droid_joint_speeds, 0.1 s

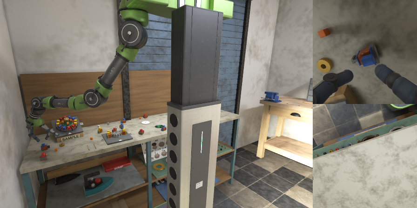R joints 43 -6 138 -36 -106 -137, 267 -479 252, 0 0 -100, 25 97 0, 126, tips 0 -75 146, 12 74 147, -12 74 147. L joints 51 30 59 -7 -57 -161, 462 696 77, 1 -14 -99, 39 91 -13, 66, tips 0 21 146, 12 -104 128, -12 -21 147. Torso joints 731. Base. Camera -714 556 519, 84 -48 -23, -50 -87 -1

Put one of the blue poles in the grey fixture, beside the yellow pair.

[0.00, 0.00, 0.00, 0.00, 0.00, 0.00, 0.00, 0.000, 0.000, 0.000, 0.000, 0.000, 0.000, 0.000, 0.000, 0.000, -0.01, 0.02, -0.17, -0.02, 0.15, 0.03, 0.47, 0.000, 0.000, 0.000, 0.000, 0.000, 0.000, 0.000, 0.000, 0.000, 0.000, 0.000, 0.000, 0.00]
